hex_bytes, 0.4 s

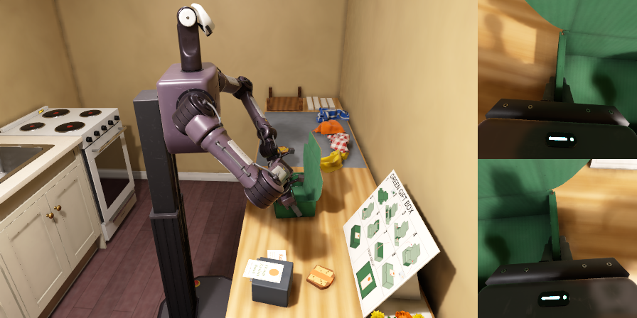R 209 846 1169, 49 87 1, 3 -1 -100, 10. L 203 849 1408, 47 88 1, 3 0 -100, 9. Base. Camera 870, -2 45 89, 100 4 0

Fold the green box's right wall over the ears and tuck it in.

7EB7FE82D80B7F9801ED87E48048257F47F880EED4800800800
